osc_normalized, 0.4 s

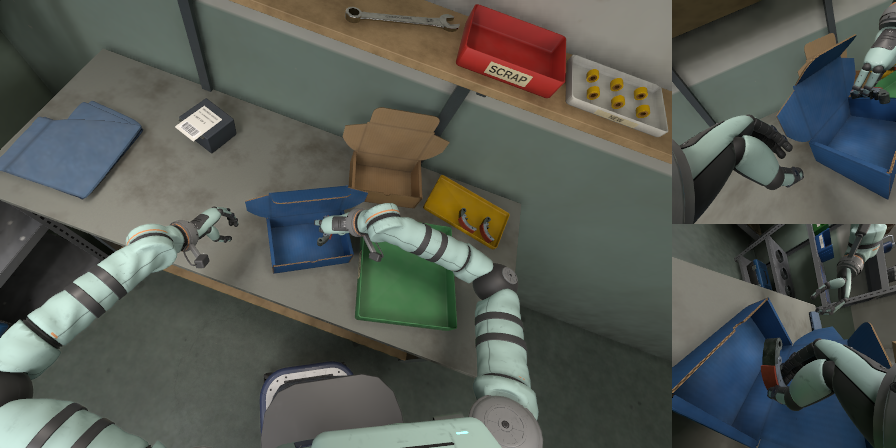R 542 -39 972, 39 -7 -92, 14 99 -2, 10, tips 13 28 104, 17 49 105, 4 52 105. L 538 207 1000, 0 -45 -89, -92 34 -17, 24, tips 13 -21 105, 18 -57 105, 3 -58 105. Base. Camera 211 107 1757, 39 -19 -90, -13 -98 15

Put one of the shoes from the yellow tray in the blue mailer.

[0.014, 0.475, -0.188, -0.056, -0.085, 0.030, 1.00, 0.000, 0.000, 0.000, 0.000, 0.000, 0.000, 0.000, 0.000, 0.000, -0.001, 0.005, -0.001, 0.000, 0.000, 0.000, 0.41, 0.000, 0.000, 0.000, 0.000, 0.000, 0.000, 0.000, 0.000, 0.000, 0.000, 0.000, 0.000]
